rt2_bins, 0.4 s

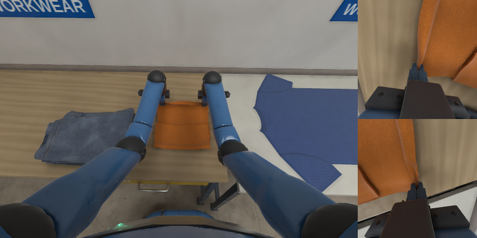R 690 -141 856, 25 0 -97, 97 -3 25, 6. L 696 91 856, 24 -1 -97, -97 2 -24, 5. Base. Head 0 55. Camera 103 0 1545, 57 0 -82, 0 -100 0

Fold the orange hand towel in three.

0 111 129 149 128 108 128 239 111 129 150 128 108 128 240 128 128 128 128 128
